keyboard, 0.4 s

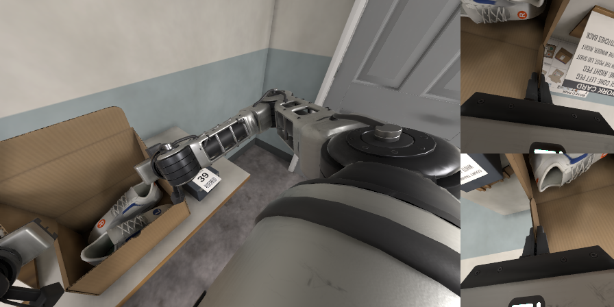R -221 323 308, -61 55 57, -68 -1 -73, 2. L -403 321 106, -63 55 55, -66 0 -75, 2. Base. Head -48 44. Camera 551, 0 69 72, 100 0 0

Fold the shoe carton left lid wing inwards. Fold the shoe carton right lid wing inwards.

R> d18 f38 s17 i11 j12 x2 L> d19 f38 s16 i11 j12 x2
